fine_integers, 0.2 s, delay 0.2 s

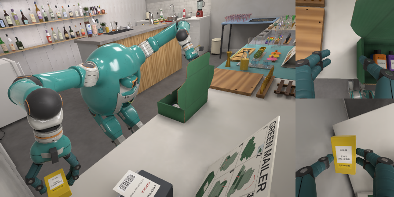R 489 -623 926, -5 -21 -98, 24 95 -21, 48, tips 0 -34 145, 12 32 147, -12 32 147. L 494 246 945, 50 -3 -87, -4 -100 1, 65, tips 0 41 145, 12 -41 147, -12 -40 147. Base. Camera 915 -679 1326, -60 65 -47, 77 63 -11
48861,-62297,92574,-3838,-30745,3289,4818,0,-3355,14550,1151,3171,14670,-1152,3176,14679,49443,24634,94533,30115,-569,8041,6452,0,4142,14543,1152,-4054,14679,-1151,-3987,14665,0,0,0

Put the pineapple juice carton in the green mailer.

48767,-56799,92725,-3471,-30811,3297,3328,0,-2546,14416,1151,2503,14569,-1152,2514,14581,49434,24647,94526,30112,-568,8041,6462,0,4122,14544,1152,-4088,14681,-1151,-4021,14668,4,-7,-2
